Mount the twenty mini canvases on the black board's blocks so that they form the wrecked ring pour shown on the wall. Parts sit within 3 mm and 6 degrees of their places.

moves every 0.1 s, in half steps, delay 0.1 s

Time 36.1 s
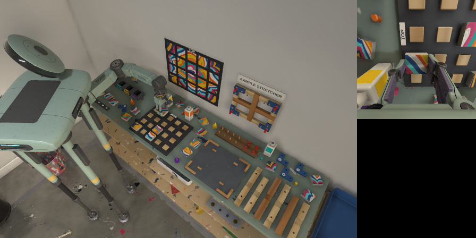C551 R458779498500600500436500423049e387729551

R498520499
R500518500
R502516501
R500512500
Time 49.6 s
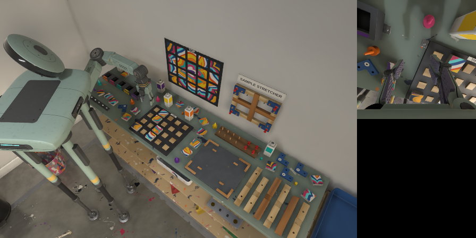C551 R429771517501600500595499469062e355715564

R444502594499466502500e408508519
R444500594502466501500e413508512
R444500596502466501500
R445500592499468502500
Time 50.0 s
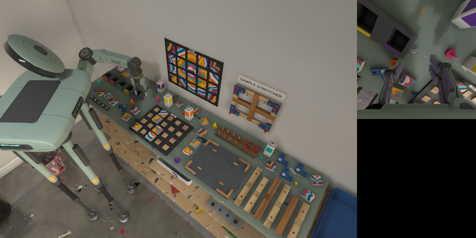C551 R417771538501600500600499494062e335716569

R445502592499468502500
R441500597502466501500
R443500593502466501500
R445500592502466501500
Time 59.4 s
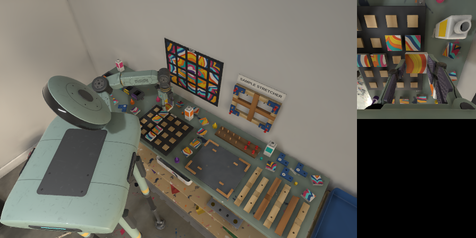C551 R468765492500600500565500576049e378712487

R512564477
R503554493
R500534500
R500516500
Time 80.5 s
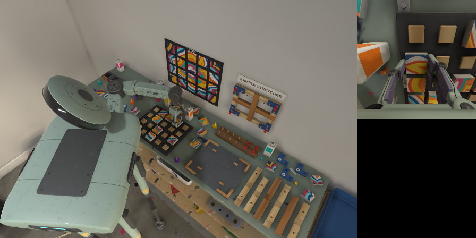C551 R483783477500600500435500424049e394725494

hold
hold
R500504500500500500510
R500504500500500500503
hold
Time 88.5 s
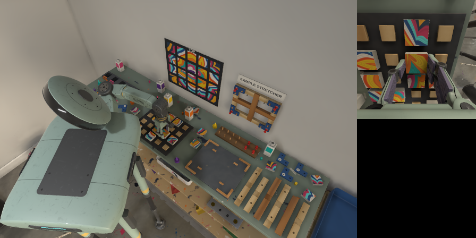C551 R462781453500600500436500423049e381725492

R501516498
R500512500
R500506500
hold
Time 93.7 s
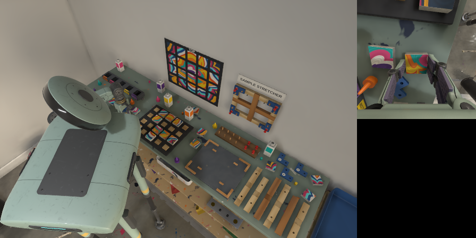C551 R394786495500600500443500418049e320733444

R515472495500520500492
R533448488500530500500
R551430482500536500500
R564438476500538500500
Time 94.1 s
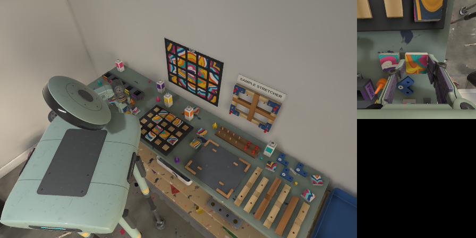C551 R399778493500600501431500428049e321731446

R569462474498538499500
R571484473498540499500
R571496473498540499500
R572500471500540500500
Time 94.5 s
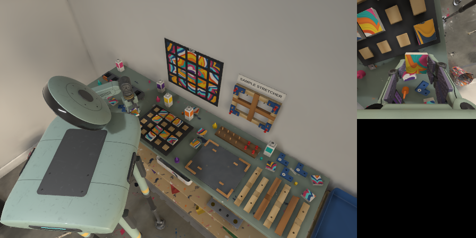C551 R413771488500600500413500451049e328726456

R572500471500540500500
R571500473500540500500
R571500473498538499500
R571500475499538497500
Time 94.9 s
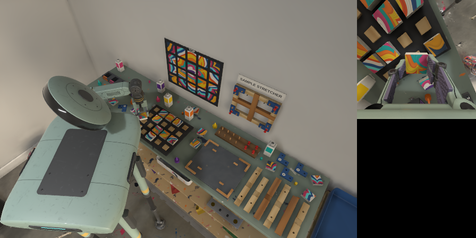C551 R428771482499600500402499478049e339724468

R571500475501538498500
R571502473500540500500
R569502474500538500500
R571500473501538498500
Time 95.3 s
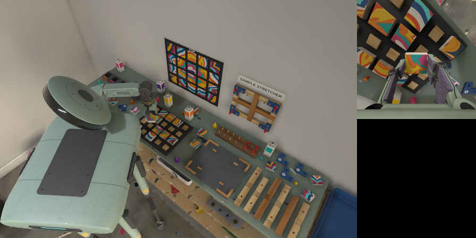C551 R443771476499600500400499507049e353723479

R571498473501540498500
R572500471498540499500
R569500474498538499500
R569500474501540498500
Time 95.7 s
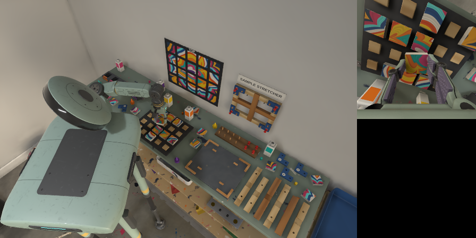C551 R459771470499600500406500535049e369723488

R566500475501538498500
R554508479500536500500
R536516486500532500500
R516526493501520498500
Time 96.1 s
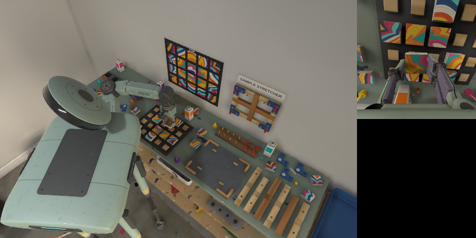C551 R471772465499600500419499559049e385723493

R504532500499508497500
R500528500
R498518499500500500500
hold
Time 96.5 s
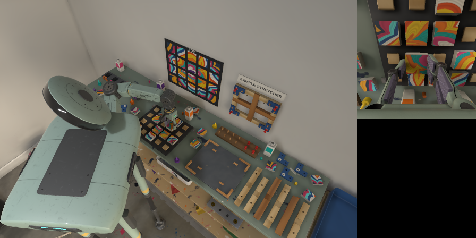C551 R472778465500600500423500564049e387727494

hold
hold
R500508500
R500516500
R500518500
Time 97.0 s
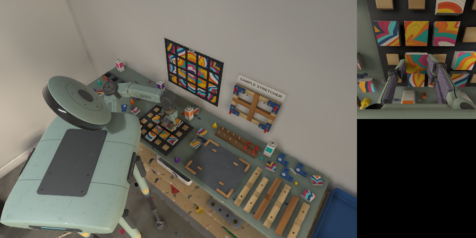C551 R472779465500600500423500564049e387727494

R500518500
R500516500
R500512500
hold
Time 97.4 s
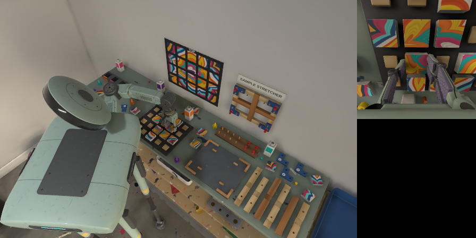C551 R472783465500600500423500564049e387729494

R500504500
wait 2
R500504500500500500510
R500504500500500500503
hold
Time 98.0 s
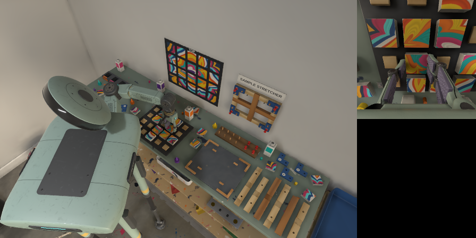C551 R472783465500600500423500564049e387729494

hold
hold
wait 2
R500488500
R497472501
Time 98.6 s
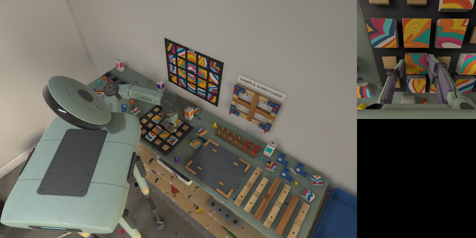C551 R472784465500600500423500564052e387730494

R491450507500498500500
R479438515500494500510
R455452531500486500500
R432474546500476500500
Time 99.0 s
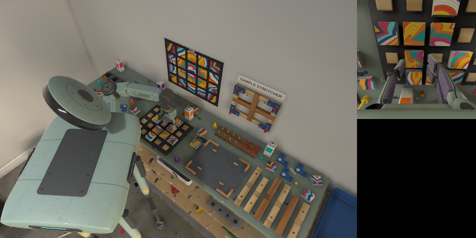C551 R470775466500600500422500563053e384726493

R416492557499470502500
R410498561499468502500
R408502562500466500500e402502454
R407502564500466500500e399478440
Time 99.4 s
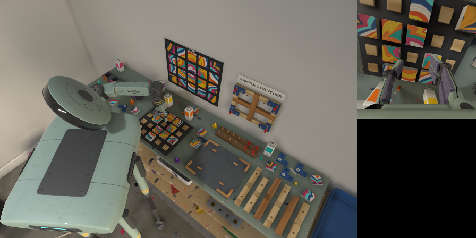C551 R454771477500600500411500546062e366727487

R408500562499466502500e413476439
R410500561501466503500e428492445
R410500563502466501500e435506448
R410500563500468500500
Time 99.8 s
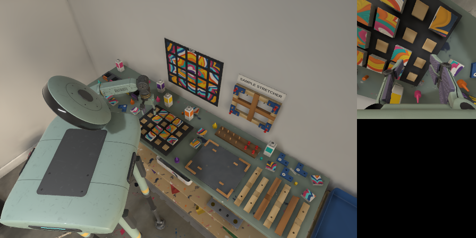C551 R434771491500600500402500522062e346724475

R410500563499466502500
R410502563501466503500
R410502561502466501500
R407500564502466501500
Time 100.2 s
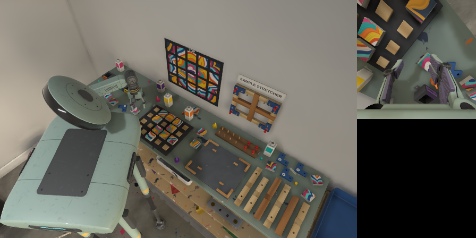C551 R415771504500600499400500498062e335726465

R407500564502466501500
R409500564499466502500e482480469
R410500563499466502500e490464472
R410498563501466503500e493474480
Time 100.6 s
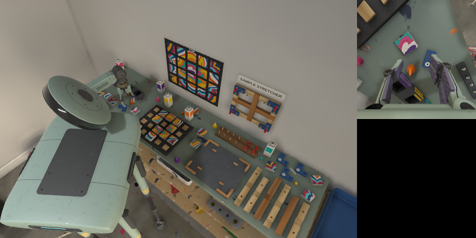C551 R396772518501600499404500473062e330726458

R407500564502466501500e496492490
R410500563502468501500
R410500563502466501500
R412500561502466501500
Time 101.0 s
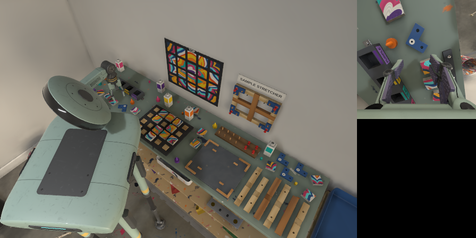C551 R376772531501600499413500450062e329723455

R412502561501468503500
R419504560501472503500
R438514546502478501500
R459528531502486501500
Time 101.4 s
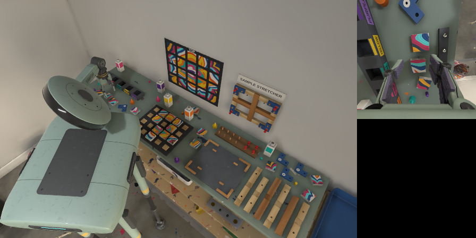C551 R355772545501600499429500429062e331725460

R481540514
R496542505
R502530501
R502518501
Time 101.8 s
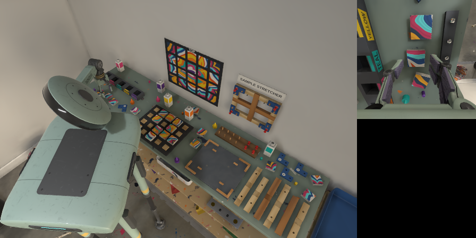C551 R352779548500600499432500427062e331728461

hold
R500502500500498500500
hold
hold
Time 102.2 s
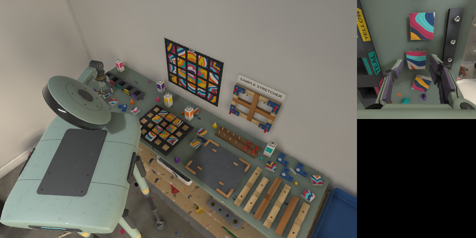C551 R352781548500600500432500426062e331729461

R500506500
R502514501
R502520501
R500518500
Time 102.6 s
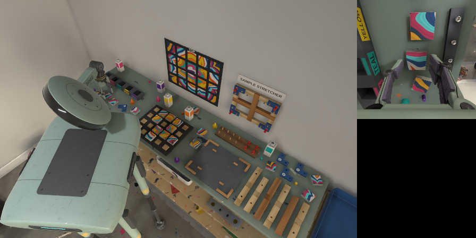C551 R352783548500600500433500426062e331730461

R500514500
R500508500500500500480
R500506500
hold
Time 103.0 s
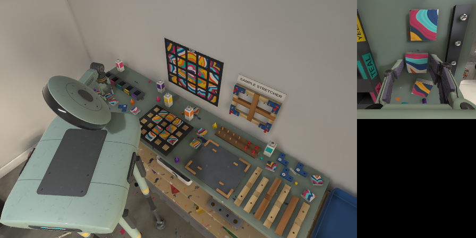C551 R352786548500600500433500426062e330731461

hold
hold
hold
hold
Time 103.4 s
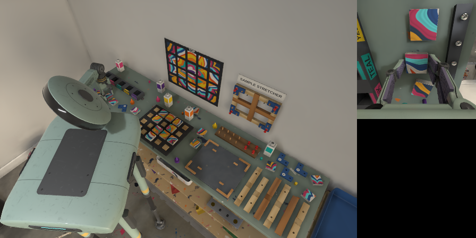C551 R352786548500600500433500426052e330732461

hold
hold
R503490499500492500492
R507474494500482500500
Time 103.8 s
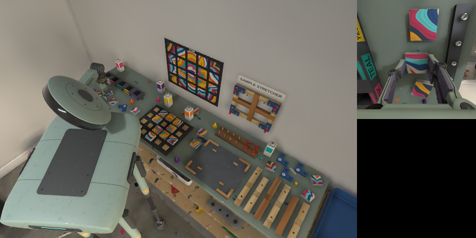C551 R352786548500600500433500426049e330732461

R514448486500472500500
R523430481500466500500
R529438475500462500500
R533460472500460500500
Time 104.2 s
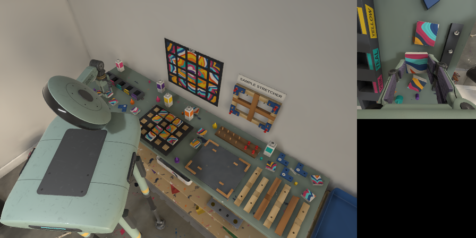C551 R355777546500600500447500415049e330726459

R533482472500462500500
R531494472498462499500
R533500472498462499500
R533500472500462500500
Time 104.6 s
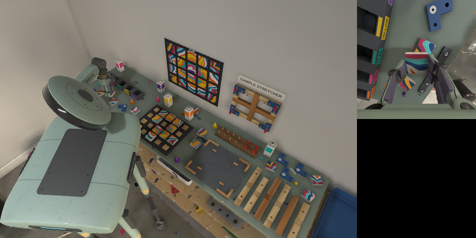C551 R362771540500600500474500404049e330721456

R531500472500462500500
R531500472500460500500
R533500472499460497500
R533500472499462497500
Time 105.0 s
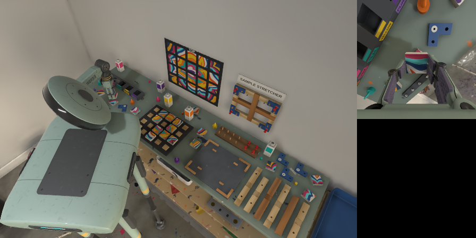C551 R368771534499600500502500400049e329719453

R531500472500462500500
R533500472500462500500
R533500472500462500500
R533498472498462499500
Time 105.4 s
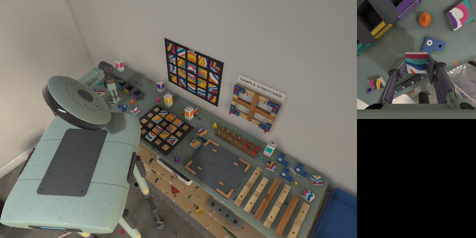C551 R375771528500600500530500405049e328716450

R531500472498462499500e496506498
R531500472500462500500e494514500
R533500472500462500500e497502497
R534498470500460500500
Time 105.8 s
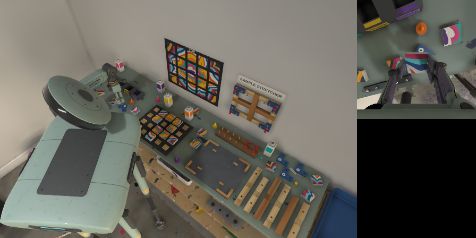C551 R382771522500600500555500416049e328715450

R533500472500462500500e500494496
R533502472501460498500e497514503
R533500472499460497500e498512506
R531500472498462499500e504494502
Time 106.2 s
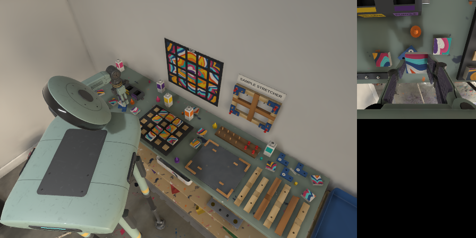C551 R389771515500600501577501436049e328715449

R531500472500464500500
R533500472500462500500e503498503
R534500470498460499500e500512511
R531500472498462499500e503504508
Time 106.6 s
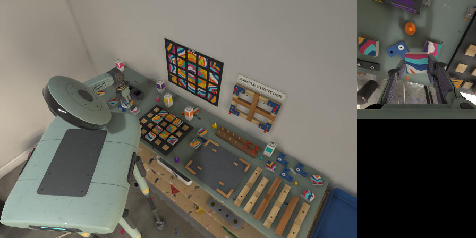C551 R396771509500600501592500460049e328714449

R533500472500462500500e507488503
R534500470500462500500e505500509
R533500472500462500500e503512514
R532500474498462499500e506500511
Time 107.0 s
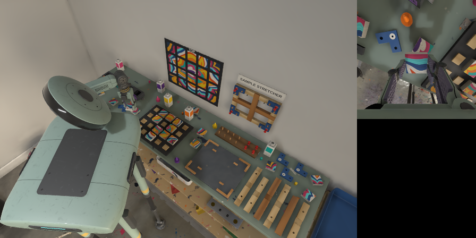C551 R403771503500600500599500487049e329714451

R533500472498460499500e509494510
R531500472500462500500e507510516
R534500470500462500500e507508516
R533500472500462500500e511490511
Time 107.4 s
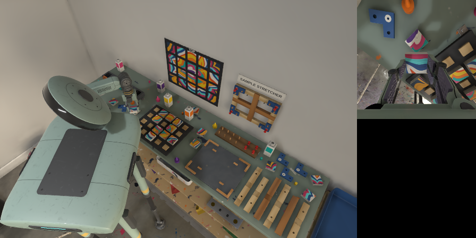C551 R411771496500600500598500518049e331715454

R534500470500460500500e513486512
R533500472500462500500e510506519
R530500473498462499500e510504517
R529500475498464499500e513490512
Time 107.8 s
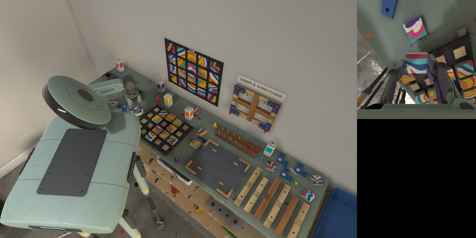C551 R417771491500600500591500542049e333713457

R520498482500478500500
R507500492
hold
hold
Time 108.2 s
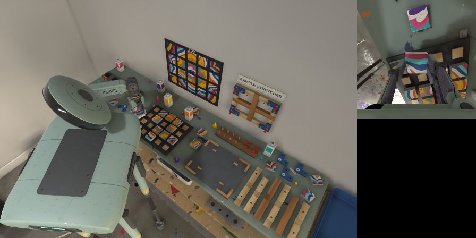C551 R421771487500600500582500557049e335712458

hold
R513500490500484500500e505516515
R524502479500468500500e511514522
R524508479500464500500e511502515
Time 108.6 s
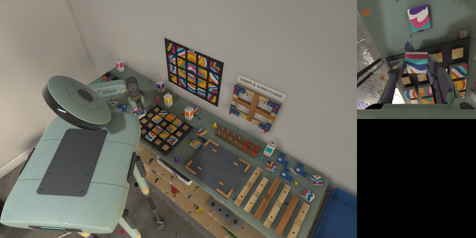C551 R422771487500600500580500561049e336713459

R514516486500468500500e507512516
R507528494500480500500e501536520
R503536499e498536516
R500528500e497522507
